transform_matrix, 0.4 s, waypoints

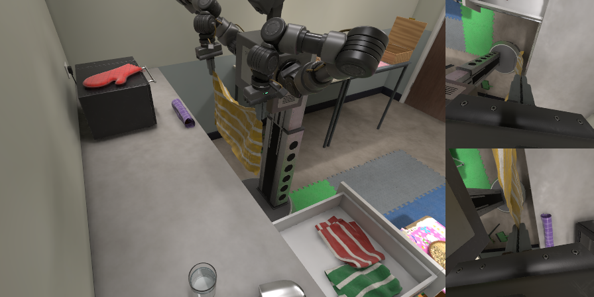R 307 -78 1248, -10 7 -99, 99 -1 -10, 2. L 311 348 1248, -10 -6 -99, 99 -1 -10, 2. Camera 780 1005 1739, -34 -70 -63, -90 44 0
right matrix: 0.014 0.995 -0.103 0.307 0.998 -0.007 0.066 -0.078 0.065 -0.104 -0.992 1.248; gripper: 0.002
left matrix: 0.008 0.995 -0.103 0.311 0.998 -0.014 -0.064 0.348 -0.065 -0.102 -0.993 1.248; gripper: 0.002

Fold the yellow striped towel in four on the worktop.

right matrix: 0.016 0.991 -0.132 0.306 0.998 -0.008 0.058 -0.078 0.057 -0.133 -0.989 1.187; gripper: 0.000
left matrix: 0.007 0.991 -0.131 0.311 0.998 -0.015 -0.054 0.347 -0.056 -0.130 -0.990 1.187
